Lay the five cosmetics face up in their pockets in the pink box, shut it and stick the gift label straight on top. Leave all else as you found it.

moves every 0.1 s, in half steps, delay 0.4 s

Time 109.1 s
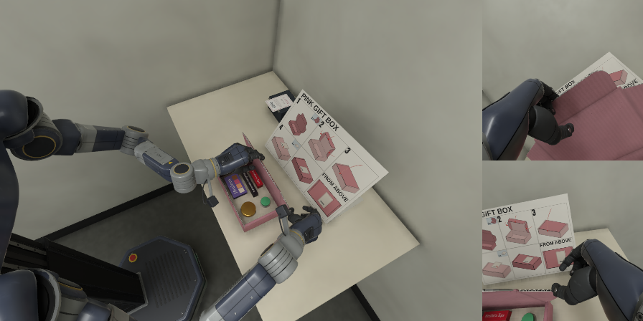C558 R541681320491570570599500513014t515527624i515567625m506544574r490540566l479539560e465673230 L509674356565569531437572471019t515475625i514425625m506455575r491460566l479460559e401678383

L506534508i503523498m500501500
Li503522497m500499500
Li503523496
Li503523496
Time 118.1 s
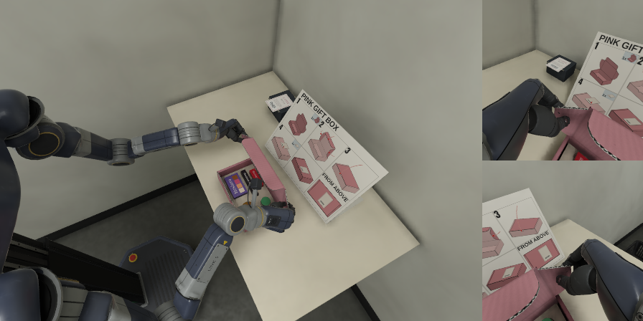C558 R532690328534571562587500451000t513544623i517555625m507545563r490543556l478542550e453685247 L501689391570571488483500401000t513459624i517448626m507455563r490457556l478458551e389687376

R477498525t504514494i503482493 L505498466t503485494i503519492
R485498519t499502499i501498500 L503498476t498498499i500502499
Rt497500499i500502500 Lt496501500i499499500
Rt497499499i500502500 Lt495502499i496499499
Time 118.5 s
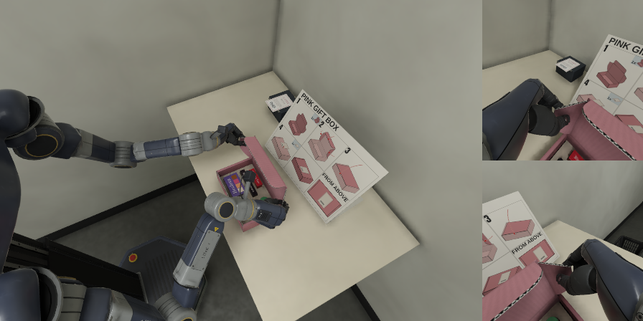C558 R528689330540571558583500444000t515545623i516556626m507545563r490543556l478542550e454685251 L501689387570571495492501400000t516458624i516446626m507455563r490457556l478458551e392687374

Rt498497499i500502499 L502500492500502500500t498504500i499500499
Rt500493501i500502499m500500502r500499502l500499501 Lt500508500i499496498m500500502r500501502l500501501
Rt501492501m500499505r500498504l500499503 Lt501506501m500502504r500503503l500502503
Rt501493501i500499498m500499504l501498506 Lt501505501i500499498m500501503r500502506l501502506
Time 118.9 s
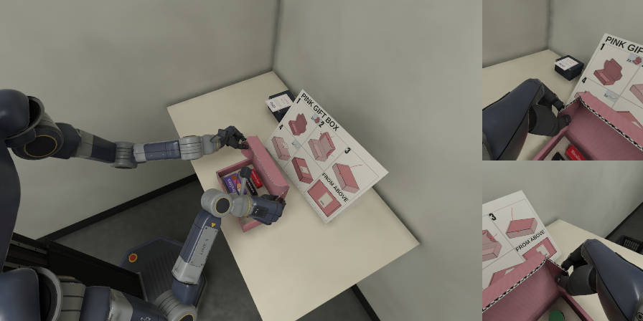C558 R527689332539571559583500444000t514544623i516561627m507545563r490543556l478542550e454685252 L501689385571571495492501400000t514459624i516441627m507455563r490457556l478458551e392686373

Rt501495501m500499507r500499506 Lm500501506r500501505l500501504
Ri500496499m500500504l500499502 Li501504498m500500505l500500502
R492500502500496500500t500490500i499505499m500501504r500500504l500500502 L498500494500504500500t500509500i500496498r500500502l500500502
R484498507500490500500t500489500i500507499m500500502 L495500486500510500500t500510500i500494499m499499503r500500502e492500506
